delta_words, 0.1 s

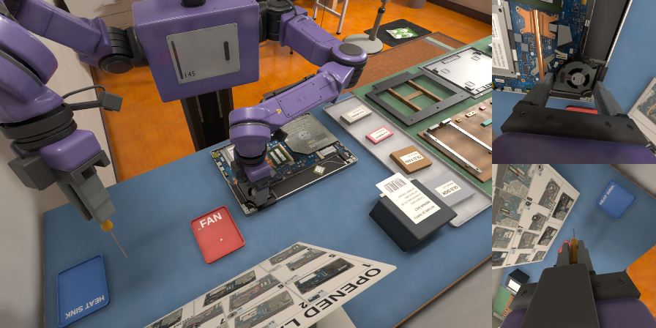R -231 322 178, 9 95 -28, -93 19 32, 16. L -6 552 361, 1 100 -1, 45 -1 -89, 78. Base. Camera 1390, -3 78 62, 100 4 0

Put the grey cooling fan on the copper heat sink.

R right 0 close 16 L up 2 tipaway 0
